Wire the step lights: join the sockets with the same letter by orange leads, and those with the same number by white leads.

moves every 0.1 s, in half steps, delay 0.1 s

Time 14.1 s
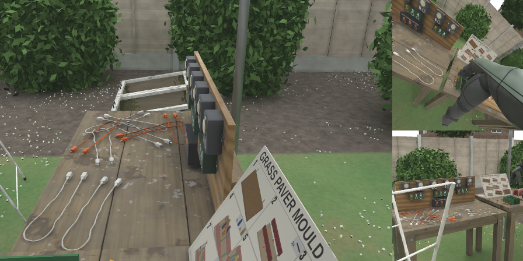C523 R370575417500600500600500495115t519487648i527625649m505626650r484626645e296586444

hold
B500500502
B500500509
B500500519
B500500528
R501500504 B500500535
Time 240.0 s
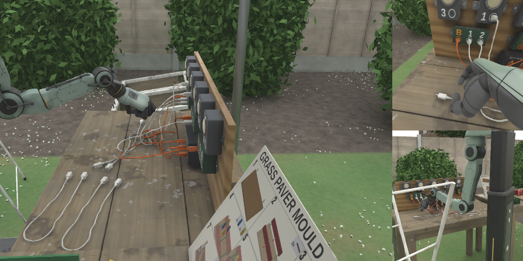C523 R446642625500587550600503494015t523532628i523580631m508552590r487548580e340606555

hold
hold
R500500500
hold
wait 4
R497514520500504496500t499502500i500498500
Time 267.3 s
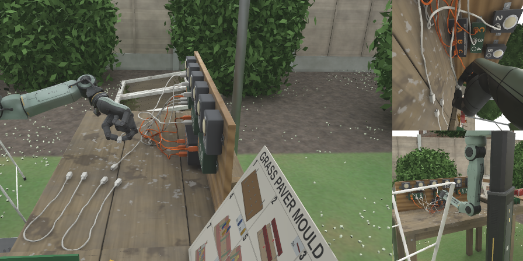C523 R442631537515560422599488509001t520543628i524571631m508554575r487551567e324608546

R530486501503462490500
R530488499503462490500
R530488499503462490500
R530488501503464492500
R528490500503468492500
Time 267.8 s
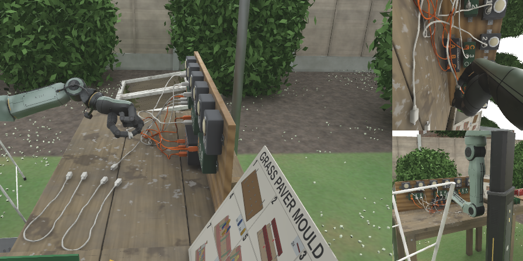C523 R452627538545560434588480542001t520543628i524571631m508554575r487551567e316608544

R526492500503470492500
R522494500504472494500
R519494499502476495500
R520494501502478495500
R520496501503478497500
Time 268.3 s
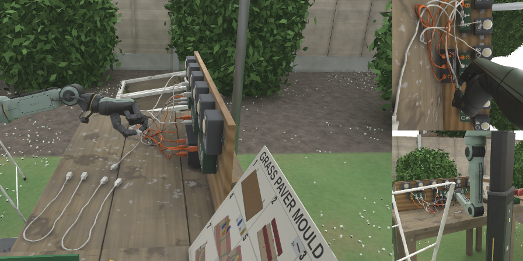C523 R459624539563558449574474562001t520543628i524571631m508554575r487551567e316608546

R520496501505478496500
R520496501505478496500
R520496501503478497500
R522494500503478497500
R524494501505474496500
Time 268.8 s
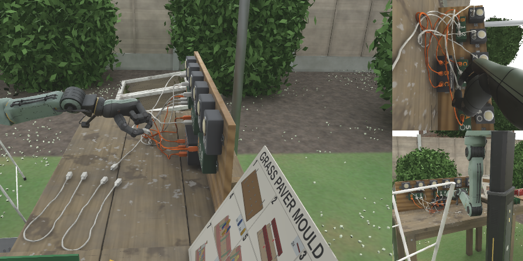C523 R465623539574557465559470575001t520543628i524571631m508554575r487551567e322608546

R526496500507472497500
R529496502507470497500
R531494503507466495500
R533492502507462495500
R534494499507462497500
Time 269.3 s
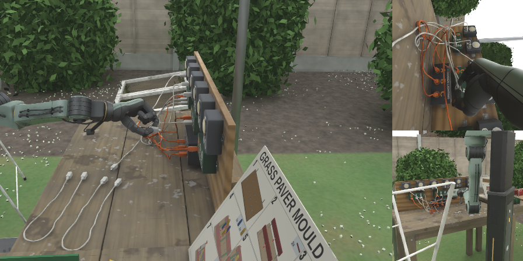C523 R472622541583555489536464586001t520543628i524571631m508554575r487551567e333608543

R536494499510462498500
R535496501510464498500
R535496501509464501500
R535496501507464502500
R537496501507466502500
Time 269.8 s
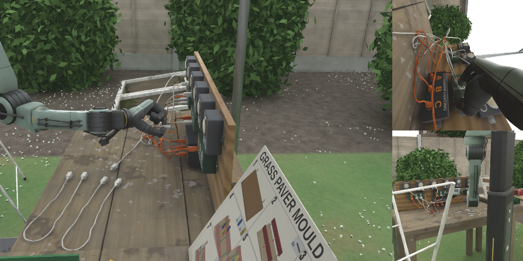C523 R482620542582553523503456590001t520543628i524571631m508554575r487551567e355602533

R537500501507470502500
R538498502504478500500
R541498505
R532498505
R514498503
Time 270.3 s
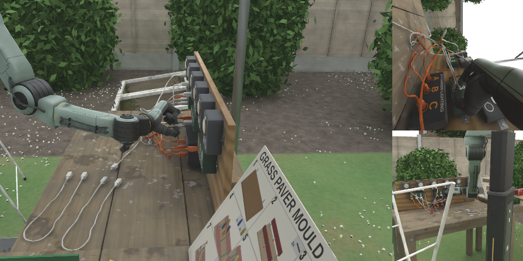C523 R492620544575551541486452586001t520543628i524571631m508554575r487551567e377590524

hold
hold
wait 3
R500500500
hold
hold
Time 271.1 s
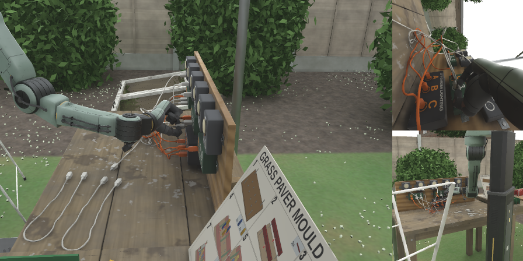C523 R493620544575552541486452587001t520543628i524571631m508554575r487551567e378589524

R510500498501500504500
R521502498500500506500
R523502499498502507500
R517502500
R511500500
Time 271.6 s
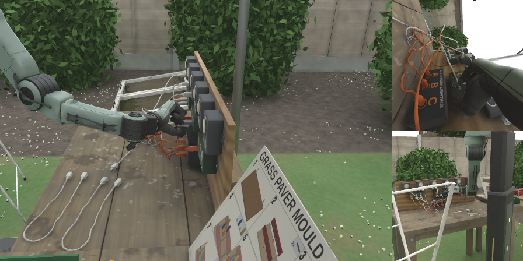C523 R497621544574555540489452587001t520543628i524571631m508554575r487551567e383585523

R509498501
R509498501
R509500501
R510500503
R510500503
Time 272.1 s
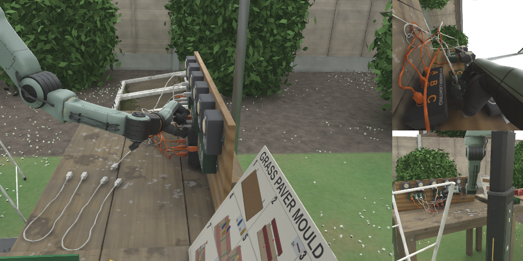C523 R499620544574555540489452587001t520543628i524571631m508554575r487551567e385583522

hold
R507500502
hold
hold
hold
hold
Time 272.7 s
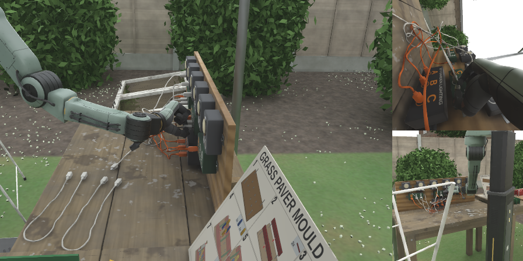C523 R499620544574555540489452587001t520543628i524571631m508554575r487551567e386583522

hold
hold
hold
R508498503500502500500
R510498503
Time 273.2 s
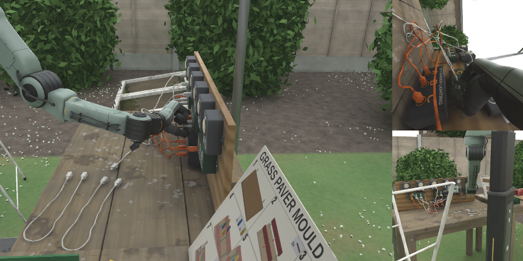C523 R500620544574555540489452587001t520543628i524571631m508554575r487551567e386583522

R512500504500502500500
R514500503
R515500505
R514500503
hold
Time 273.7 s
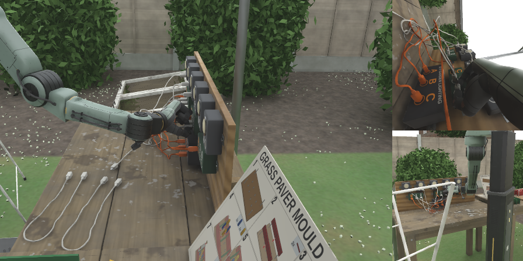C523 R501620544574555539490452587001t521543628i524571631m508554575r487551567e386583522

hold
hold
hold
R507498502499500503500
R508498503500500504500
R510498503
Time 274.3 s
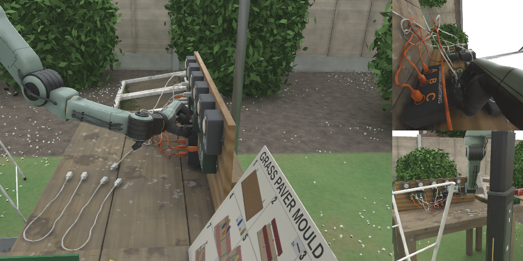C523 R502620544573556539491452587001t521543628i524571631m508554575r487551567e387582522

R510498503
R512498502
hold
hold
R512498504
R514500503499502498500
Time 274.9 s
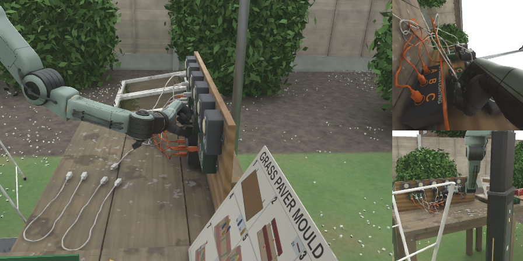C523 R502620544573557539491451587001t521543628i524571631m508554575r487551567e388581522

hold
R517498504
hold
R519500503
hold
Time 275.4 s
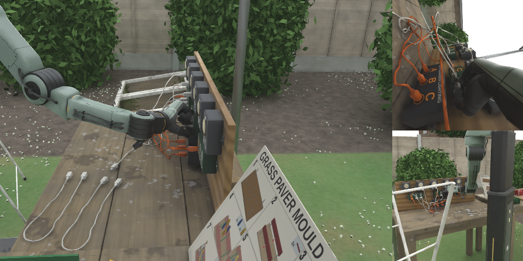C523 R503620544573556538491452587001t521543628i525571631m508554575r487551567e388581522

hold
R507498502
R503498501
R498498501
R494498502
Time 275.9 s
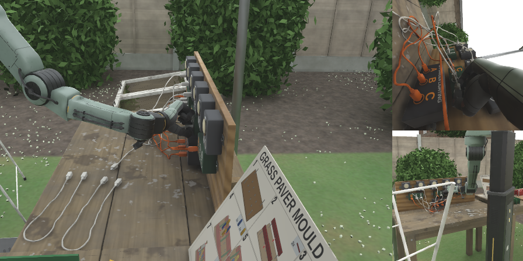C523 R503620544574556538492452587001t521543628i524571631m508554575r487551567e387582522

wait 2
Rt504520489i504480488
Rt501507497i501493497
Rt500499500i500501500
hold
R498500501t500499500
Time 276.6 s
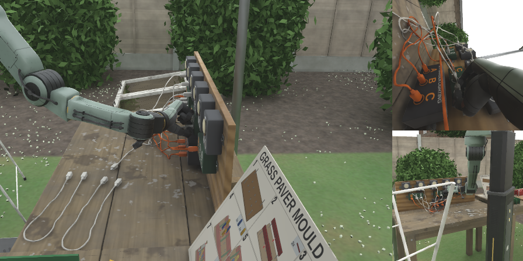C523 R502620544574556538492452587002t520541629i524572632m508554575r487551567e387582523

Ri500501500
Rt501498499i500503499
Rt501493499i499507499m500499504r500499503
Rt502489500i499508499m500499507r500497507
Rt501493500i499505499m500500507r500497508
Rt501498500m500500507r500498508
